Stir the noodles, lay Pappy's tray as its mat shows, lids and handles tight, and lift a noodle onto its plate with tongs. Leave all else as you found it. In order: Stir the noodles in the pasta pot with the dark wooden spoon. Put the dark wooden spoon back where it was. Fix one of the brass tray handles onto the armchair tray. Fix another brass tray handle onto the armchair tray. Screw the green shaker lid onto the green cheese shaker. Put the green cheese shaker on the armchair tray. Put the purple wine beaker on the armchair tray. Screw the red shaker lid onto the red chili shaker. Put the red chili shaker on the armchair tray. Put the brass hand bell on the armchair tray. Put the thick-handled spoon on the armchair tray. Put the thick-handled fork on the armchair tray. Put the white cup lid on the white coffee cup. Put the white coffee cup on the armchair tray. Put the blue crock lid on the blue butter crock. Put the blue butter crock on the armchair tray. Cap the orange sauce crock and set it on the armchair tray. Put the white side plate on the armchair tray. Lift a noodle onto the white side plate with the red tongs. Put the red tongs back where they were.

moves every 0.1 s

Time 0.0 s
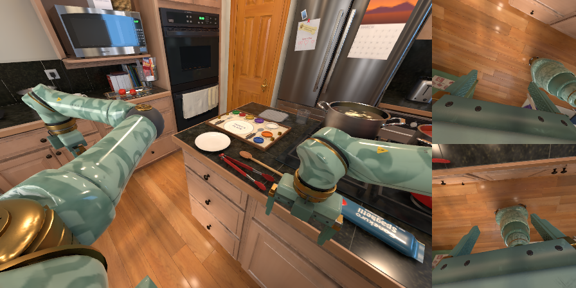C534 R546591301499600500581501441110e595521249 L386588355500600500580500440110e455541339 E536534

hold
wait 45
R509496493500501500500
R519492485500503500500
R530488478500505500500 L500499499
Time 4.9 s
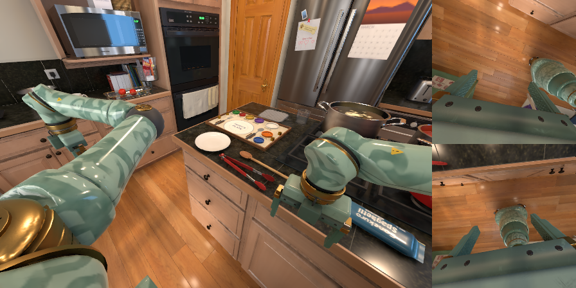C534 R549590298499600500579501439110e598519246 L386588355500600500580499440110e455541338 E536534

R537485473500506500500
R540484470500506500500 L500499499
R540483469499506500500
R541483470499506500500
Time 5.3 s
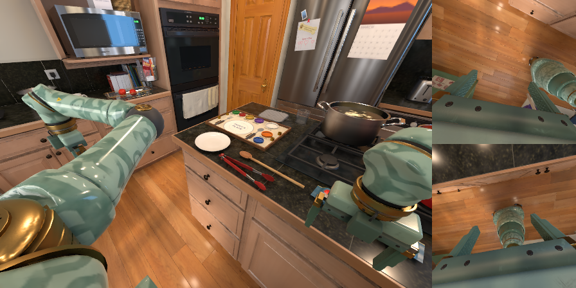C534 R565583286499600501574501433110e610515230 L386588355500600500580499440110e455541339 E536534

R541483470499506500500
R541484469499507499500
R540484469499507499500
R540483470500506499500
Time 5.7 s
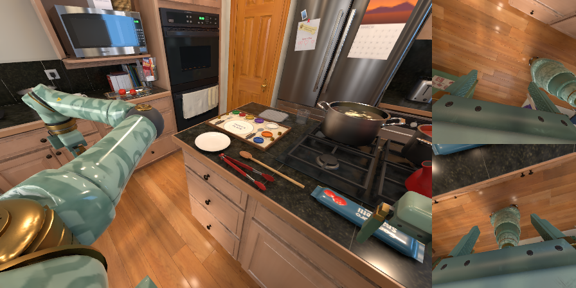C534 R582577274500600500567501426110e618512211 L386588355500600500580499440110e455541339 E536534

R541483470500506500500
R541484470499506500500
R541484470499507500500
R539484472499506499500
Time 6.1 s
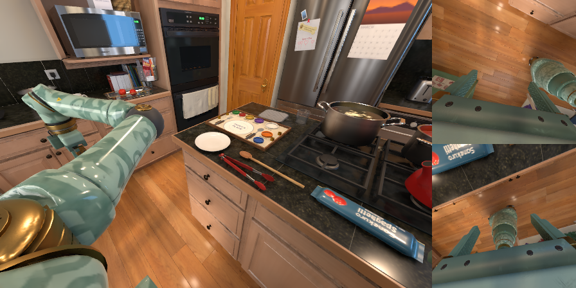C534 R599570262499600501560501420110e622512192 L386588355500600500580499440110e455541339 E536534

R535486474499505499500
R526489480499504499500
R518493487499503499500
R509496494
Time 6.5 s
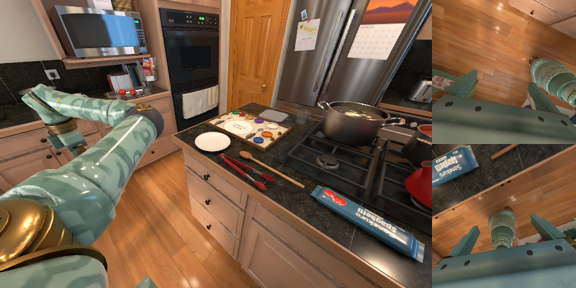C534 R610565254500600500556501417110e622513182 L386588355500600500580500440110e455541339 E536534

R503498498
R501499500500500500500
hold
hold
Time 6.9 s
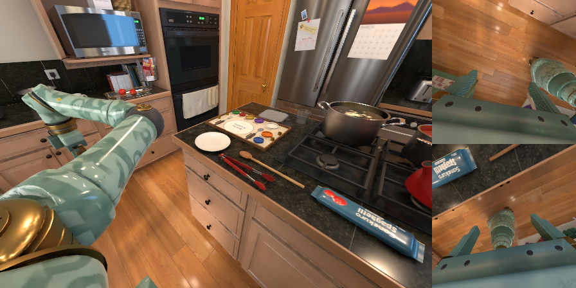C534 R611565253500600500555500417110e622513181 L386588355500600500580500440110e455541339 E536534

hold
L501499502501500500500
L502498504502499500500
L503498507504499500500e502502500
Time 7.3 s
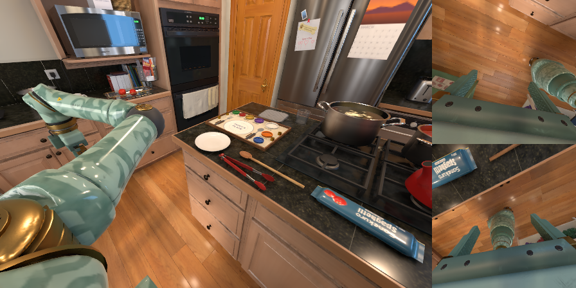C534 R611565253500600500555500417110e622513181 L386588355500600501581500441110e455541339 E536534

L505497510505499500500e503505500
L506497512506499501500e507509499
L508495515508499501500e507507499
L510494518509499500500e508507499
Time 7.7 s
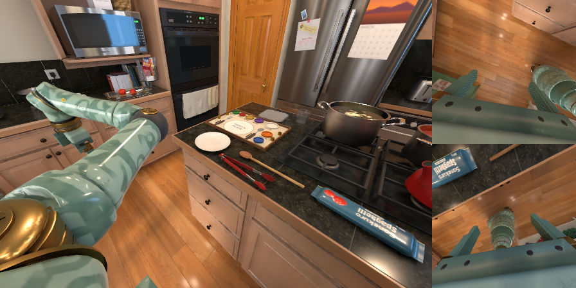C534 R611565253500600500555500417110e622513181 L389587361499600510581506442110e458544338 E536534

R499500499 L511493520510499500500e508508499
L513492523511500500500e509510498
L516491525513501499500e511511497
L519490526514502499500e511511497
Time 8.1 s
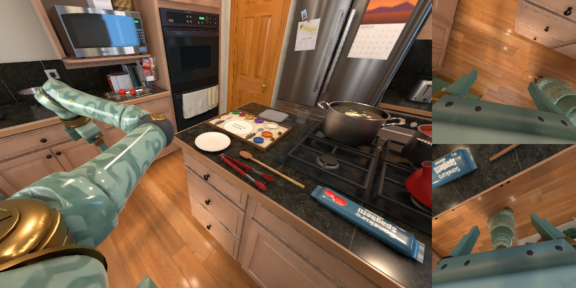C534 R611565253500600500555500417110e622513181 L394584370500597525582515444110e461548338 E536534

L523487527514502498500e512512497
L527485528514503498500e513513496
L530485528515505498500e513515495
L534484527516507497500e514516494
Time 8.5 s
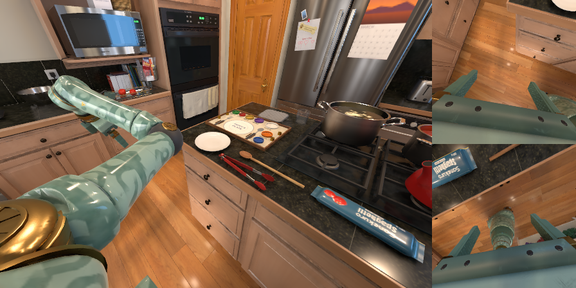C534 R611565253500600500555500417110e622513181 L405578382503589545580524445110e467553336 E536534

L538483526516508496500e514517493
L544481524516510495500e514517492
L549481521516512495500e515519490
L554481517516514495500e515520489
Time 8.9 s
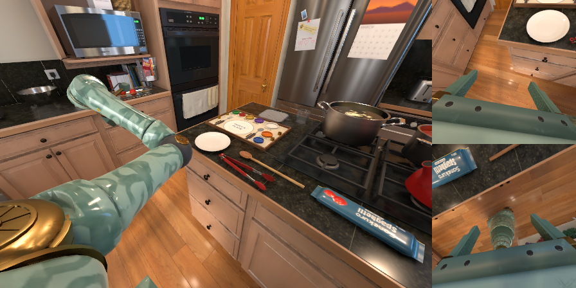C534 R611565253500600500555500417110e622513181 L423570392516577562574533441110e473561332 E536534

L558481513516516494500e515520488
L562482508515517493500e515520487
L566482502513519493500e515521485
L570482496512520491500e513521484
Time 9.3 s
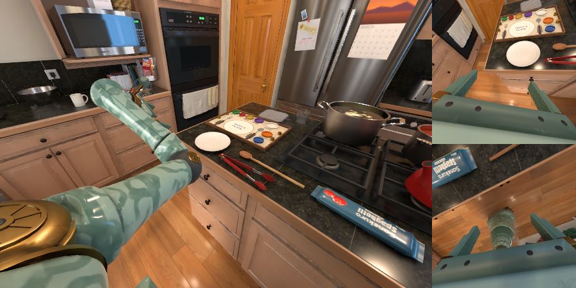C534 R611565253500600500555500417110e622513181 L449563395537560570562540433110e479570327 E536534

L574482490509520488500e512521484
L578481485504519484500e509520485
L579479481496517480500e504517488
L575477479488515479500e498512493
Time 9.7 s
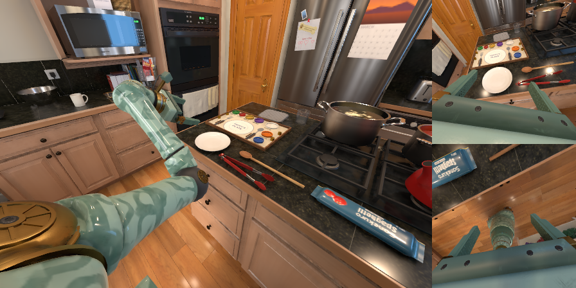C534 R611565253500600500555500417110e622513181 L480554390566545560551532420110e483578320 E536534

L567472478483512481500e491505500
L561464475481510485500
L556455471483508491500
L549450468489508497500
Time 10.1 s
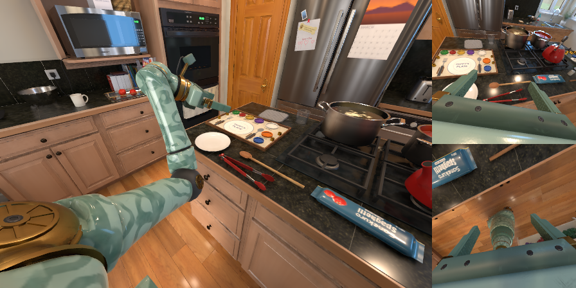C534 R611565253500600500555500417110e622513181 L504543381581542541543504410110e478578323 E536534

L541452465496507503500e476473524
L535460463501507507500e473470524
L529473463502506510500e473469521
L524486466500504511500e474469517
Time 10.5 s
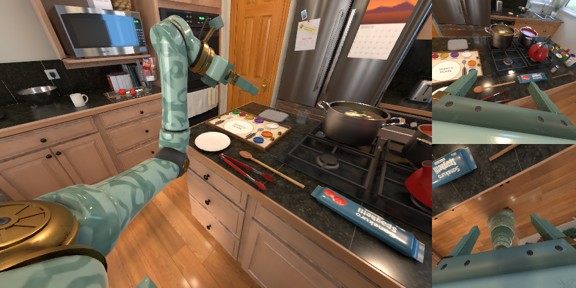C534 R611565253500600500555500417110e622513181 L521525366581549531534502406110e468565332 E536534

L519499470498502512500e473470514
L513511474496499513500e472472511
L507520480493497514500e471474509
L500527485491495514500e472476506
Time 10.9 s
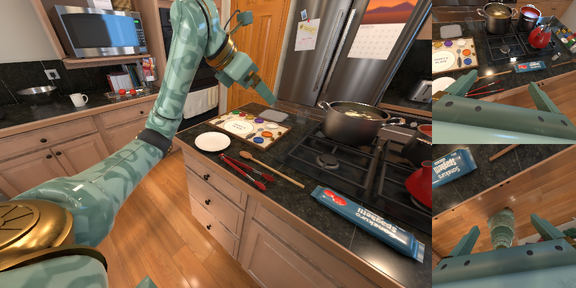C534 R611565253500600500555500417110e622513181 L530527353569567527533504406110e457554337 E536534

L494532490490492515500e471477504
L489535493490490514500e470478503
L484536495489489513500e471481501
L480536497488488513500e473483499
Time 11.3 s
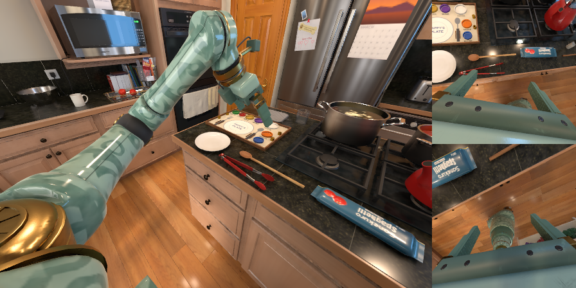C534 R611565253500600500555500417110e622513181 L526542349550583523544499410110e445545338 E536534

R500499500 L476533497488487512500e476483498
L474531496489487512500e476484497
L472527494489488512500e480487497
L472522493490488511500e482486496
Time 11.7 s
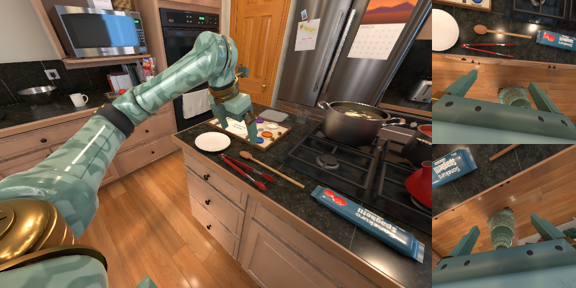C534 R611565253500600500555500417110e622513181 L516556348531594516561494421110e435539337 E536534

L472519491491489511500e484487496
L473513490492490510500e487487496
L475511489492491510500e488488496
L477508490493492509500
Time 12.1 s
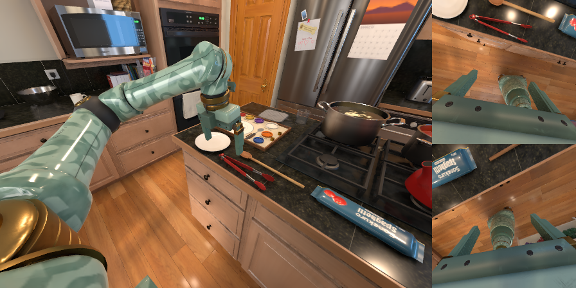C534 R611565253500600500555500417110e622513181 L505563344514599508573495432110e429534336 E536534

L479506491494494508500
L482505492495495507500
L486503493496495506500
L489502494497496505500
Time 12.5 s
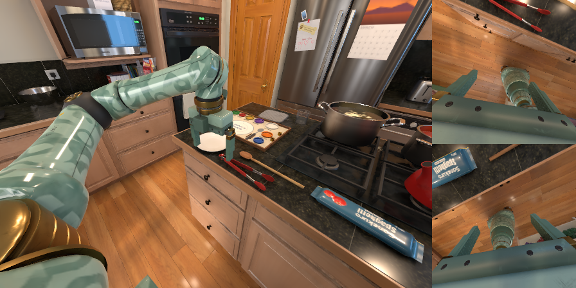C534 R611566253500600500555500417110e622513181 L497565341503600502579498439110e426532334 E536534

L492501495498497503500
L495500497499499502500
hold
hold
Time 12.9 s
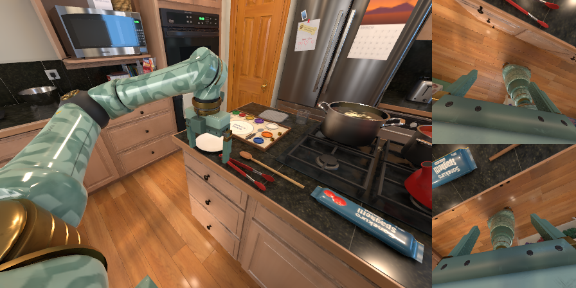C534 R611566253500600500555500417110e622513181 L495566340500600500580500440110e425531334 E536534

L500500500
hold
hold
hold
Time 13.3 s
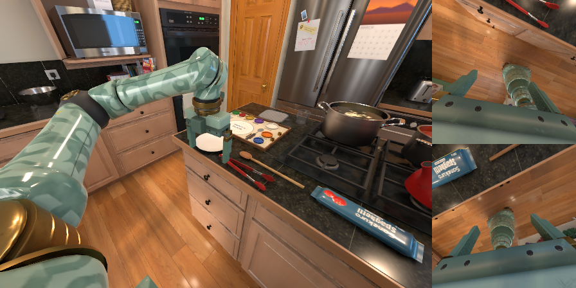C534 R611566253500600500555500417110e622513181 L495566340500600500580500440110e425531334 E536534

hold
hold
hold
hold
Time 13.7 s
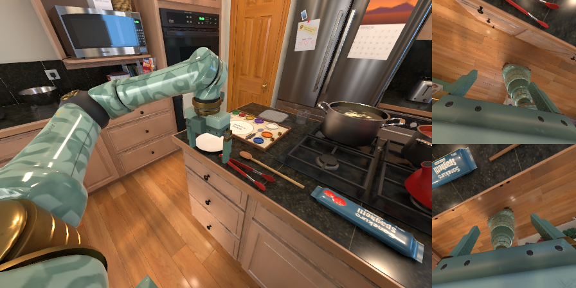C534 R611566253500600500555500417110e622513181 L495566340500600500580500440110e425531334 E536534

E494500
E474500
E444500
E409501
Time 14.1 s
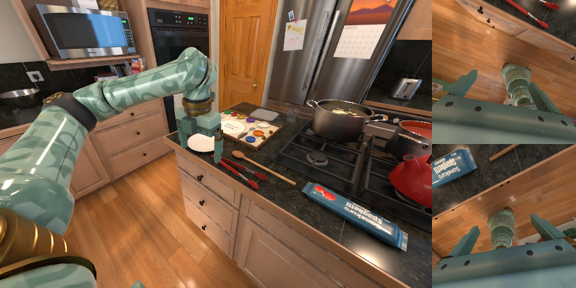C534 R609566263500600500562500422110e625513192 L485566339500600500585500447110e416531327 E531534

E380501
E361501
E355501
E363501
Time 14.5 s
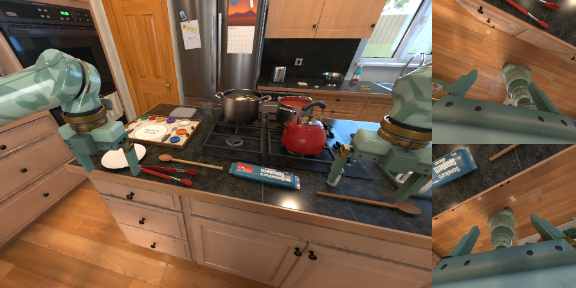C534 R581566307500600500590500457110e627513251 L436566321500600500600500490110e379531280 E505534

E383501
E414501
E449501
hold
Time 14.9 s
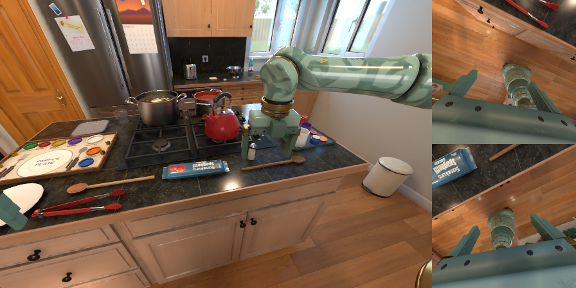C535 R534566335500600500600500504110e600513307 L399566281500600500593500537110e368531218 E478534

hold
hold
hold
hold
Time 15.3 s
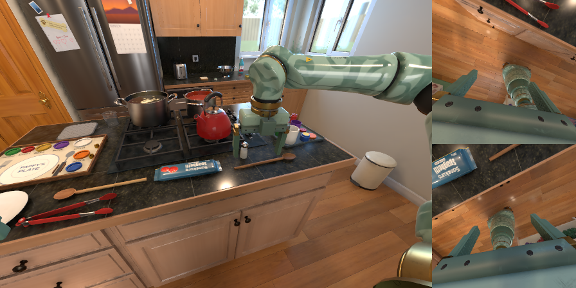C535 R528566337500600500600500509110e596513312 L397566276500600500591500542110e368531211 E475534

hold
hold
hold
hold
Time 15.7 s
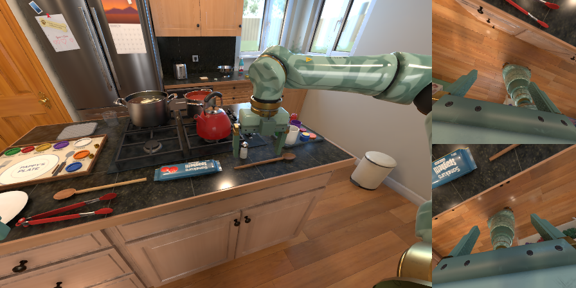C535 R528566337500600500600500509110e596513312 L397566276500600500591500542110e368531211 E475534

hold
hold
hold
hold
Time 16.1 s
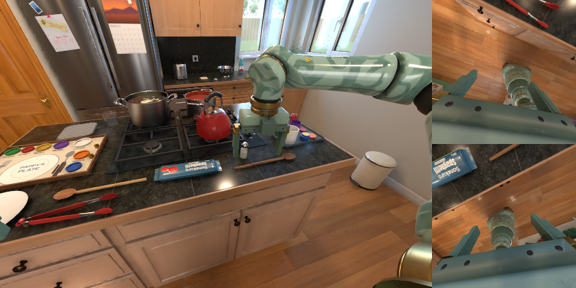C535 R528566337500600500600500509110e596513312 L397566276500600500591500542110e368531211 E475534

hold
hold
hold
hold
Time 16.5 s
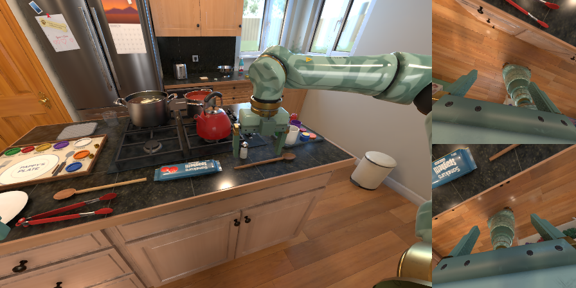C535 R528566337500600500600500509110e596513312 L397566276500600500591500542110e368531211 E475534

hold
hold
hold
hold
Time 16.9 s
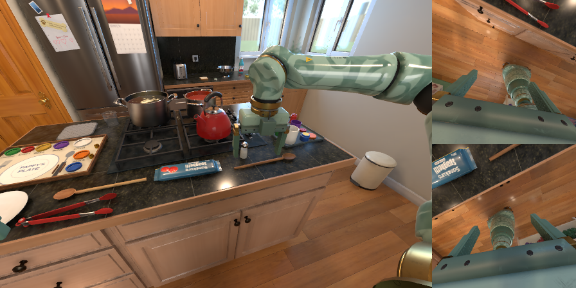C535 R528566337500600500600500509110e596513312 L397566276500600500591500542110e368531211 E475534

hold
hold
hold
hold
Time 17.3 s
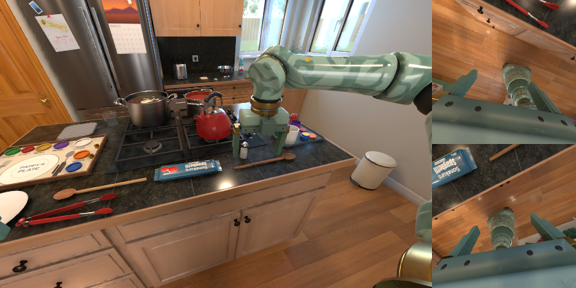C535 R528566337500600500600500509110e596513312 L397566276500600500591500542110e368531211 E475534

hold
hold
hold
hold
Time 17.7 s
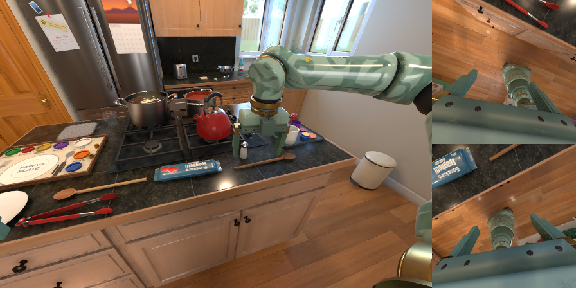C535 R528566337500600500600500509110e596513312 L397566276500600500591500542110e368531211 E475534

hold
hold
hold
hold
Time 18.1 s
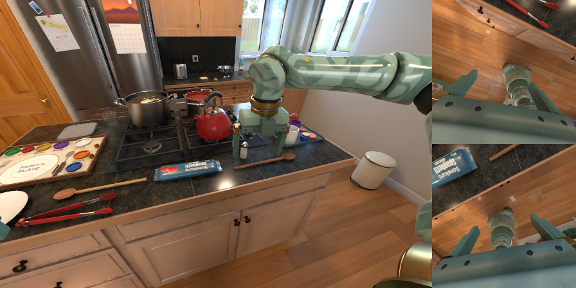C535 R528566337500600500600500509110e596513312 L397566276500600500591500542110e368531211 E475534

hold
hold
hold
hold
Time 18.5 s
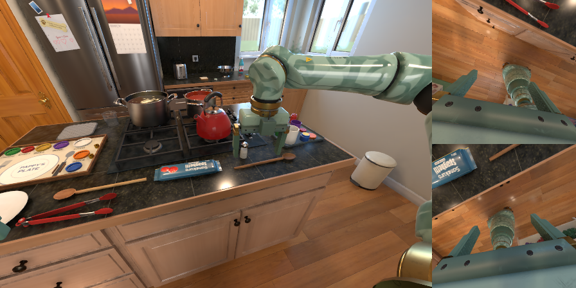C535 R528566337500600500600500509110e596513312 L397566276500600500591500542110e368531211 E475534

hold
hold
hold
hold
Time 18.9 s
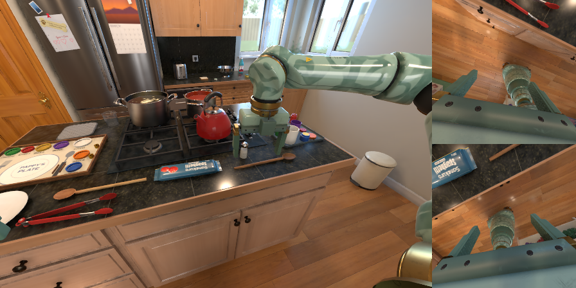C535 R528566337500600500600500509110e596513312 L397566276500600500591500542110e368531211 E475534

hold
hold
hold
hold
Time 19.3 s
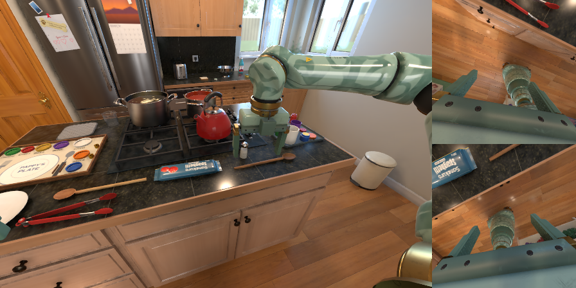C535 R528566337500600500600500509110e596513312 L397566276500600500591500542110e368531211 E475534

hold
hold
hold
hold
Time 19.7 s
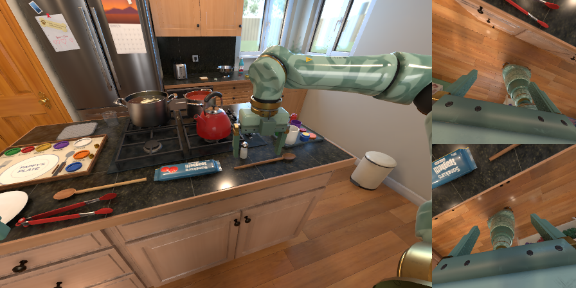C535 R528566337500600500600500509110e596513312 L397566276500600500591500542110e368531211 E475534

hold
hold
hold
hold
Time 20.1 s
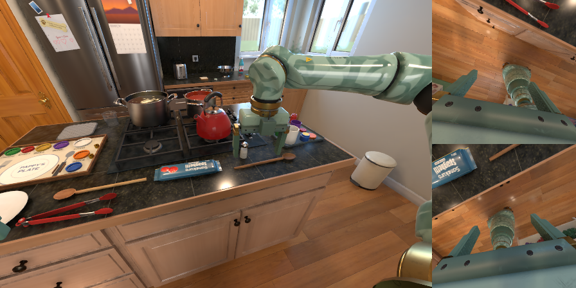C535 R528566337500600500600500509110e596513312 L397566276500600500591500542110e368531211 E475534

hold
hold
hold
hold
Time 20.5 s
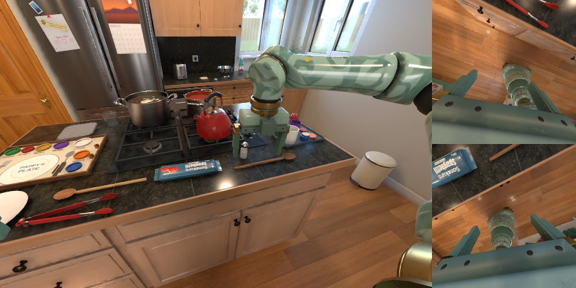C535 R528566337500600500600500509110e596513312 L397566276500600500591500542110e368531211 E475534

hold
hold
hold
hold
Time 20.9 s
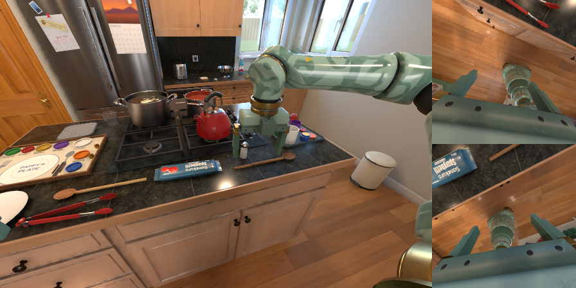C535 R528566337500600500600500509110e596513312 L397566276500600500591500542110e368531211 E475534

hold
hold
hold
hold
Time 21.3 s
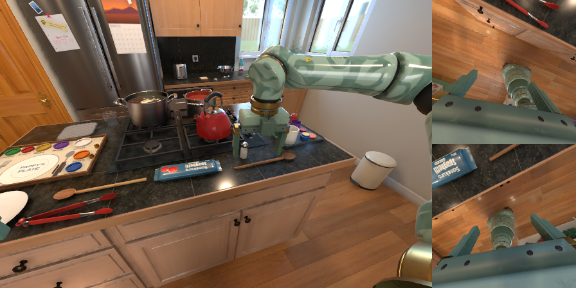C535 R528566337500600500600500509110e596513312 L397566276500600500591500542110e368531211 E475534

hold
hold
hold
hold
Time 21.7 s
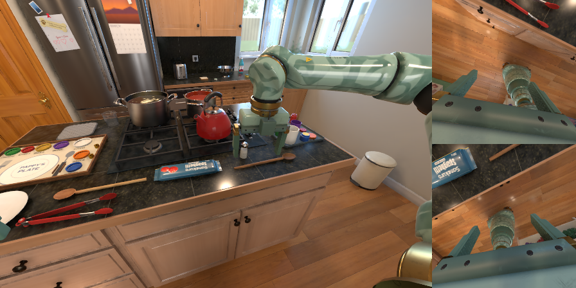C535 R528566337500600500600500509110e596513312 L397566276500600500591500542110e368531211 E475534

B502500496
B506500487
B512500475
L500500501 B517499463
